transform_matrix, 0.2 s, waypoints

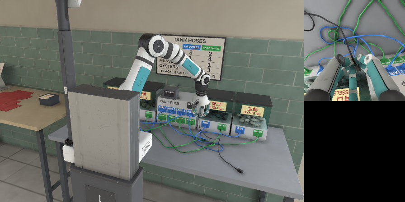R 529 -284 179, 18 -1 -98, 89 42 16, 9, tips 0 -7 143, 10 -3 144, 13 10 146, -12 7 145, -9 -3 143. Base. Camera -838 -469 751, 88 32 -34, 35 -94 2
matrix: -0.414 0.892 0.179 0.529 0.906 0.422 -0.008 -0.284 -0.083 0.159 -0.984 0.179; gripper: 0.009; thumb: 0.000 -0.007 0.143; index: 0.010 -0.003 0.144; middle: 0.013 0.010 0.146; ring: -0.012 0.007 0.145; little: -0.009 -0.003 0.143
base: 0.000 0.000 0.000

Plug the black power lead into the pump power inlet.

matrix: -0.305 0.924 0.233 0.553 0.949 0.314 -0.003 -0.235 -0.076 0.220 -0.973 0.181; gripper: 0.000; thumb: 0.000 0.002 0.137; index: -0.007 0.002 0.132; middle: -0.004 -0.005 0.132; ring: 0.004 -0.006 0.132; little: 0.007 0.002 0.132
